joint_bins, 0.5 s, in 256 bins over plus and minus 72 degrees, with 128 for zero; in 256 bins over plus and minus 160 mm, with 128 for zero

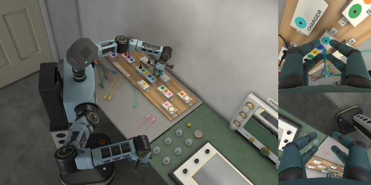R joints 45 123 -33 116 -55 90 30, 310 -440 303, 5 13 -99, -92 40 0, 31, tips 19 -24 131, 19 24 131, -19 24 131, -19 -24 131. L joints 82 31 -85 52 83 -98 89, 571 287 103, -19 8 -98, -37 -93 0, 19, tips 19 18 131, 19 -17 131, -19 -11 129, -19 12 129. Torso joints 686. Base. Camera 137 -934 1500, 16 60 -79, 98 -17 7

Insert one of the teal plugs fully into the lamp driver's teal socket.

128 128 128 128 128 128 128 72 128 128 128 128 128 128 128 128 128 128 128 128 128 120 124 123 123 124 103 43 128 128 128 128 128 128 128 128 128 128 128 128 128 128 128 128
